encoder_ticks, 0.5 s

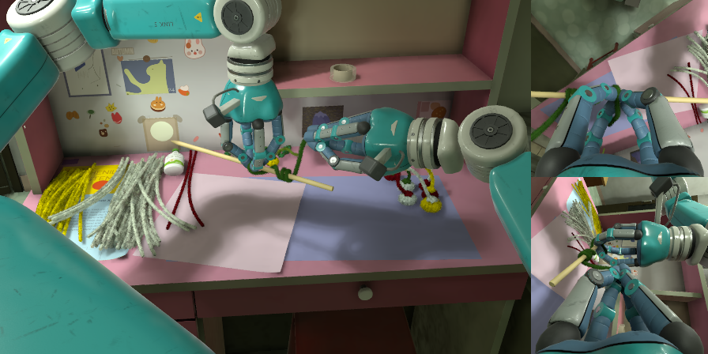R joints 76 37 -39 86 131 -59 0, 485 25 272, -21 96 -19, 73 29 63, 0, tips 0 -4 123, 5 0 127, 0 10 129, -6 0 128. L joints 114 50 -77 93 -66 95 -144, 461 121 214, -1 0 -100, -84 54 1, 1, tips 0 5 120, 9 0 120, 0 -9 120, -11 0 121. Torso joints 277. Camera -1 -329 582, 63 58 -52, 67 -74 -2
2908,2473,1609,3031,3539,1379,2044,0,0,-4,123,5,0,127,0,10,129,-6,0,128,3341,2616,1174,3111,1297,3133,409,1,0,5,120,9,0,120,0,-9,120,-11,0,121,277

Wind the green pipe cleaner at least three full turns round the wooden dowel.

2777,2567,1578,3302,3390,1701,2190,0,0,13,112,-28,0,107,0,-28,106,28,0,106,3355,2599,1179,3026,1297,3171,355,0,0,-15,105,-18,0,98,0,18,97,17,0,98,276
